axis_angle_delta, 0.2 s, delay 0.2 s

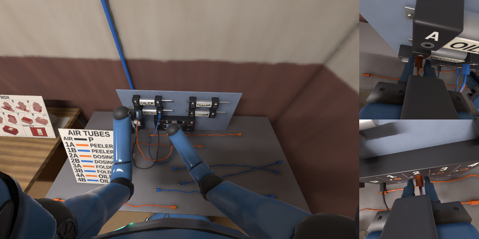R 652 58 875, 65 2 -76, 3 -100 0, 27. L 654 284 981, 63 -1 -78, -1 -100 1, 27. Base. Camera 106 3 1638, 62 3 -78, 4 -100 0

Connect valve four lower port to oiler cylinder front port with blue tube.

right position: -2.2 -0.1 1.2; rotation: -0.07 0.90 0.42 0.1
left position: -2.1 -0.1 1.0; rotation: 0.02 0.17 0.99 0.1
